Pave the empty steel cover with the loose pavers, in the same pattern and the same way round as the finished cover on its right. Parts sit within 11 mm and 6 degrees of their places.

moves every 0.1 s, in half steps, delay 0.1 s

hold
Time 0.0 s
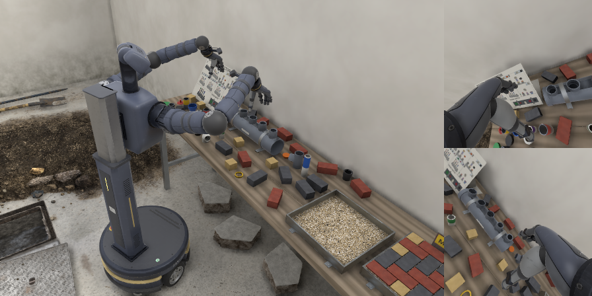C534 R544685614500600500560500580096t515488623i521606624m504606625r487607622l472604602e495658525 L495685714500600500440500420096t515512623i521394624m504394625r487393622l472396602e406667712

E491498
E472492
E453487
E450486
hold
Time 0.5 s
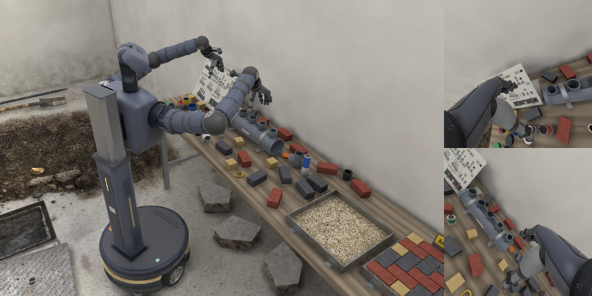C534 R544685614500600500560500580096t515488623i521606624m504606625r487607622l472604602e495658525 L495685714500600500440500420096t515512623i521394624m504394625r487393622l472396602e406667712

hold
hold
hold
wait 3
E503500
E521502
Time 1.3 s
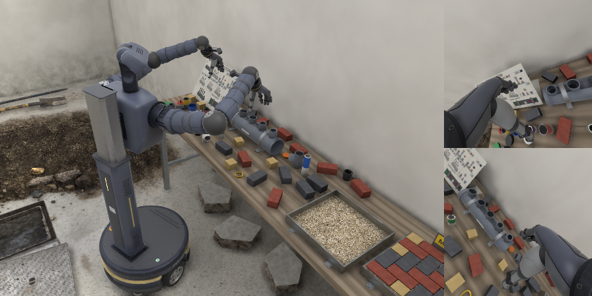C534 R544685614500600500560500580096t515488623i521606624m504606625r487607622l472604602e495658525 L495685714500600500440500420096t515512623i521394624m504394625r487393622l472396602e406667712

E551505
E586509
E616512
E633514
E635515
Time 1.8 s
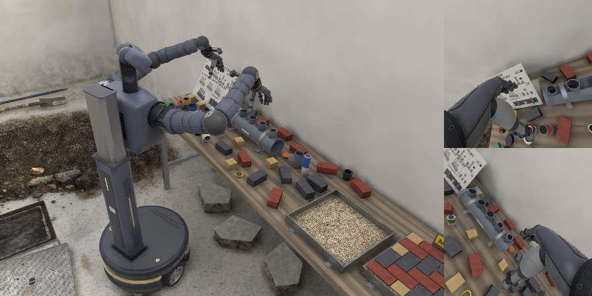C534 R544685614500600500560500580096t515488623i521606624m504606625r487607622l472604602e495658525 L495685714500600500440500420096t515512623i521394624m504394625r487393622l472396602e406667712

E623513
E596510
E560506
hold
hold
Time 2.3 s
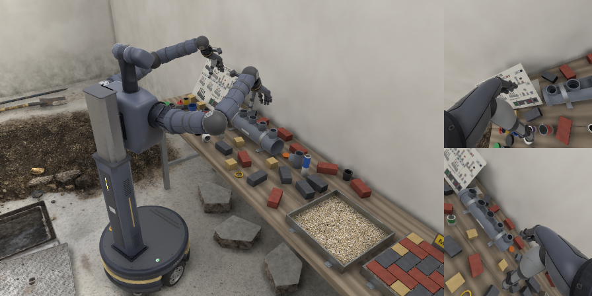C534 R544685614500600500560500580096t515488623i521606624m504606625r487607622l472604602e495658525 L495685714500600500440500420096t515512623i521394624m504394625r487393622l472396602e406667712

hold
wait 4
Lr500501500
Li501500500m501500500r500518501l500505503
Li502500500r501548490l503533506
Li502500500m502500500r502562461l507560489
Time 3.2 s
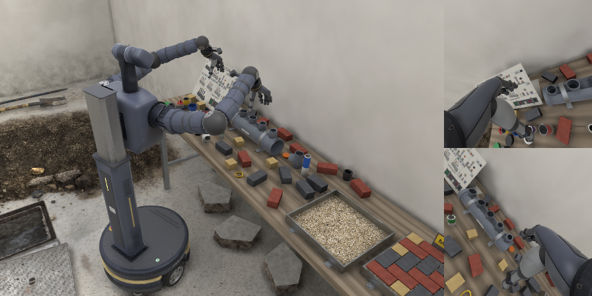C534 R544685614500600500560500580096t515488623i521606624m504606625r487607622l472604602e495658525 L495685714500600500440500420096t515512623i522395624m505394625r488416622l473406607e406667712

Lr502543450l507557460
Lr501517459l502529455
Lr501503484l500504471
Lr500500497l500498489
Lr500500496
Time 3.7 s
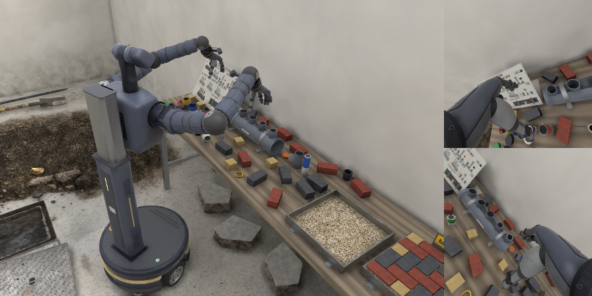C534 R544685614500600500560500580096t515488623i521606624m504606625r487607622l472604602e495658525 L495685714500600500440500420096t515512623i523394624m506394625r490460570l478461562e406667712

Rr500499500 Ll501500498
Ri501500500m501500500r500482501l500495503 Lr500500498
Ri502500500r501452490l503467506 Lr500500499
Ri502500500m502500500r502438461l507440489
Rr502457449l507443460
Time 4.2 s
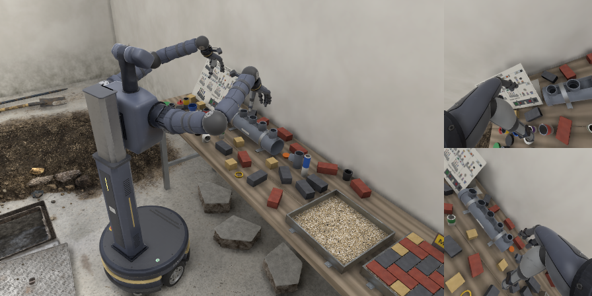C534 R544685614500600500560500580096t515488623i523605624m505606625r488557609l476568607e495658525 L495685714500600500440500420096t515512623i523394624m506394625r490460567l479461560e406667712

Rr501483462l502471455
Rr501498481l500496471
Rl500502489
Rr500500495l501500496 L499500503t500497501i501506501m500503500
L489500517t500489501i501515501m500512500
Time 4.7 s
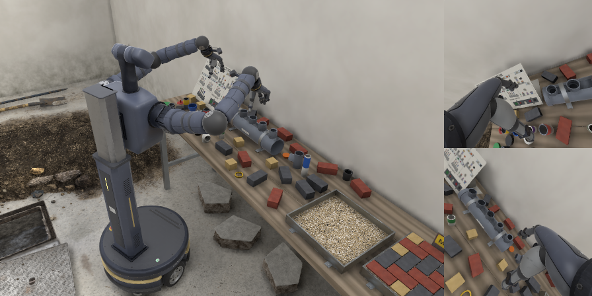C534 R544685614500600500560500580096t515488623i523606624m506606625r490540567l478539561e495658525 L495685714500600500440500420096t515512623i523396625m506394625r490460566l479461560e406667712

L480500538t500488501i500514501m500512500
L468508558500502500500t500487500i500511500m500512500
L461520571t500489500i500509500m500512500
L458538577500502500500t500494500i500504500m500511500
L458552577500502500500t500493500i500504500m500505500
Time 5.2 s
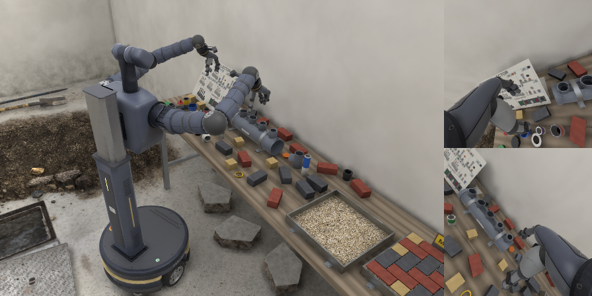C534 R544685614500600500560500580096t515488623i523606624m506606625r490540566l479539560e495658525 L486690729500600500439500421064t515493624i524415626m506415625r490460566l479461560e397672720

L458560577500502500500t500496500i500501500e443538538
L460560577500502500500t500487499i499506499m500504499r500499498l500500498
L458558577500502500500t500498500i500501500m500502500r500500499l500500499
L458560577500502500500t500501500m500501500
L458560577500502500500r500500501l500500501
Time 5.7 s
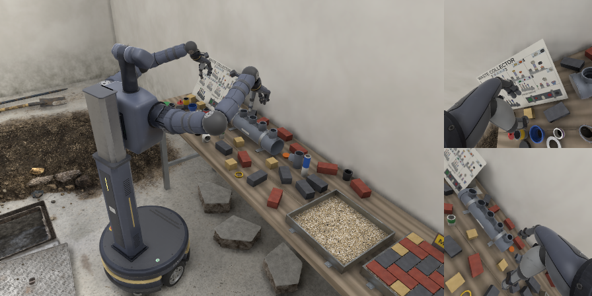C534 R544685614500600500560500580096t515488623i523606624m506606625r490540566l479539560e495658525 L475706750500600500437500422054t515487624i524418625m506418625r490460565l478461559e383683728

L460560577500502500500m500499500
L460560577500502500500t500501500
L458560577500502500500t500501500e460524510
L458558577e465524507
L458560577500502500500e473526505
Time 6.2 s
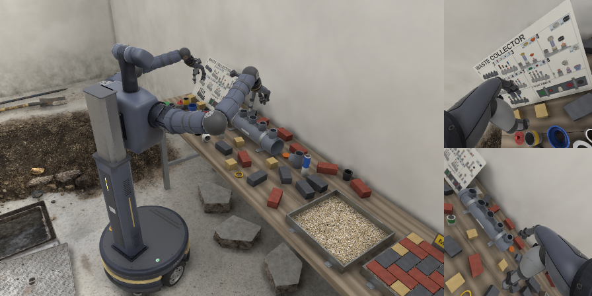C534 R544685614500600500560500580096t515488623i523606624m506606625r490540566l479539560e495658525 L464722771500600500436499423057t515489624i524417626m506417625r490460566l478461560e372691732

L460564574
L465568569502502499500
L468576563
L469584556
L474582548500502500500
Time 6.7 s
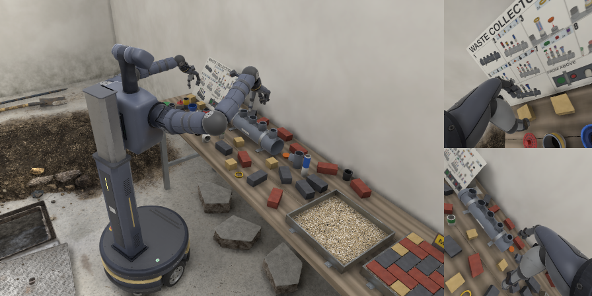C534 R544685614500600500560500580096t515488623i523606624m506606625r490540566l479539560e495658525 L455742789500600500435500424057t515489624i524417626m506417625r490460566l478461560e369700732

L477572542
L483556532
L489542522
L494522510
L497508504
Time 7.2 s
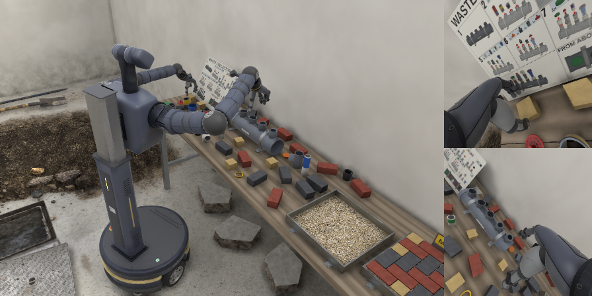C534 R544685614500600500560500580096t515488623i523606624m506606625r490540566l479539560e495658525 L451756797500600500434499425057t515489624i524417626m506417625r490460566l478461560e371706730

hold
hold
hold
L501504497
L501508497
L500512500
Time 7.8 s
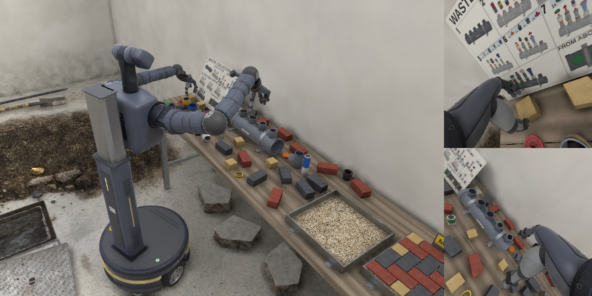C534 R544685614500600500560500580096t515488623i523606624m506606625r490540566l479539560e495658525 L450757797500600500434500425057t515489624i524417626m506417625r490460566l478461560e371707730

L500512500
L502510499
L500510500
L499512498
L499512498
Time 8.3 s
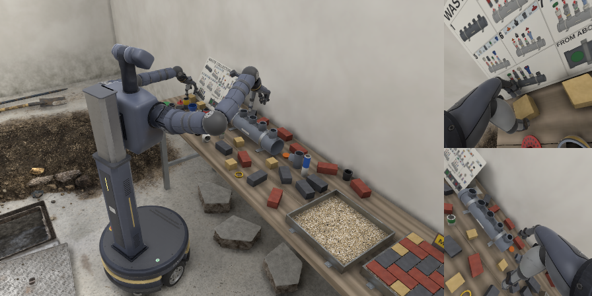C534 R544685614500600500560500580096t515488623i523606624m506606625r490540566l479539560e495658525 L451760797500600500434500425057t515489624i524417626m506417625r490460566l478461560e371708730

L500512500
L500512500
L500510500
L500510500
L500510500
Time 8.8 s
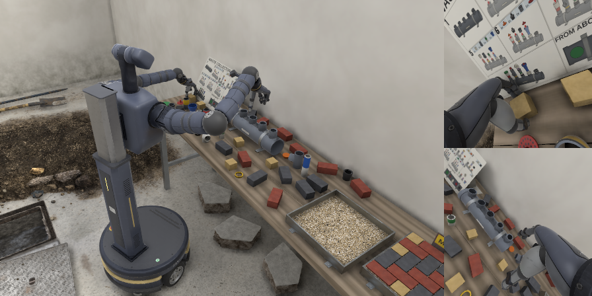C534 R544685614500600500560500580096t515488623i523606624m506606625r490540566l479539560e495658525 L451763797500600500434500425057t515489624i524417626m506417625r490460566l478461560e372710729

L500510500
hold
hold
Lt500498500i500501500m500501500
Lt500490500i500510500m500510500
Lt500488500i500512500m500512500
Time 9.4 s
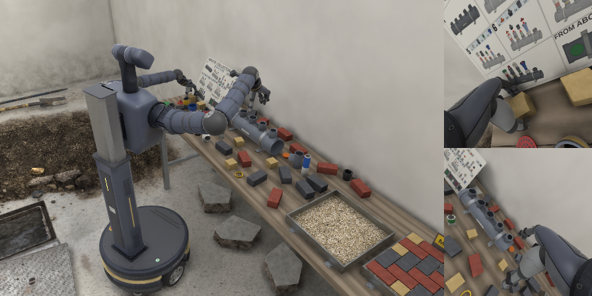C534 R544685614500600500560500580096t515488623i523606624m506606625r490540566l479539560e495658525 L451764797500600500434500425055t515488624i524418626m506418625r490460566l478461560e372710729

Lt500493500i500512500m500512500
Lt501490499i499503499m500503499r500500499l501500499
L499502498t502471493i498510497m500509496r500500497l501500498
Lt504455484i498517495m499516493l501500497
L500500500i498520495m499519493r500500497
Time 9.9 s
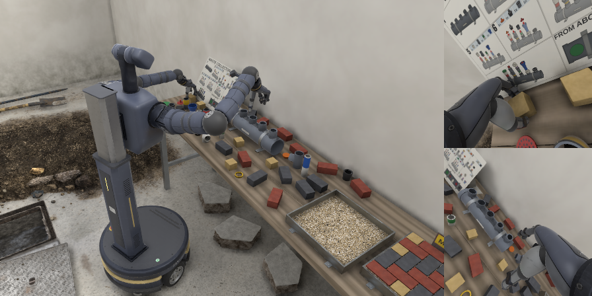C534 R544685614500600500560500580096t515488623i523606624m506606625r490540566l479539560e495658525 L451764797500600500434500425043t515482624i523424625m506424625r490460564l479461558e372710729

Lt505456483i498525493m499523492r500500497l501500498
Lr500500497l501500498
Lr500500497l500500498
Lr500500497l500500498
hold
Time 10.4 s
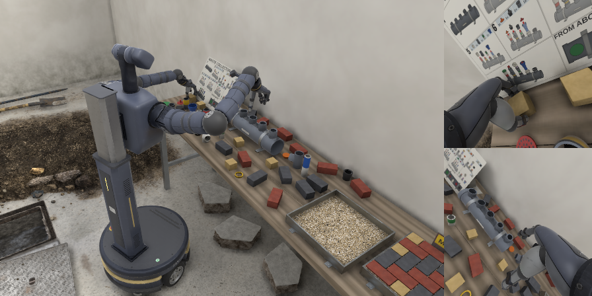C534 R544685614500600500560500580096t515488623i523606624m506606625r490540566l479539560e495658525 L451764797500600500434500425042t515481624i523424625m505424625r490460560l479460555e372710729

Lt504458484i498524494m500522492r500499497l500499498
L499486498e495488503
L499466498e489478506
L498440496t504459485i498523494m500521493r500499499l500499499
L497424490
